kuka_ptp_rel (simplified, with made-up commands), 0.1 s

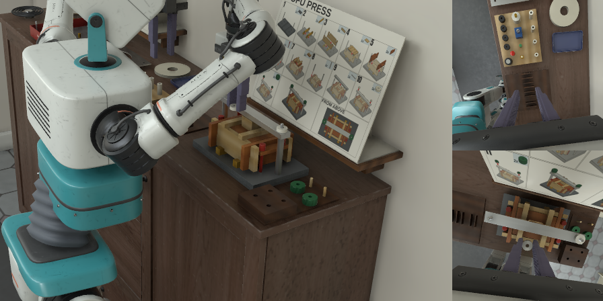R joints 128 12 -104 86 -52 90 -121, 413 -14 164, 0 -1 -100, 19 -98 1, 25. L joints 138 64 -108 107 -63 109 -41, 370 331 184, 0 0 -100, 100 10 0, 41. Torso joints 355. Base. Camera -438 -1458 913, 44 77 -46, 88 -48 5

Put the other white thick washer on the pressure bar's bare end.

R: PTP_REL {A1 -0.54, A2 -5.62, A3 -0.31, A4 -7.58, A5 0.87, A6 1.24, A7 -0.47}
R: GRIP(0.3)
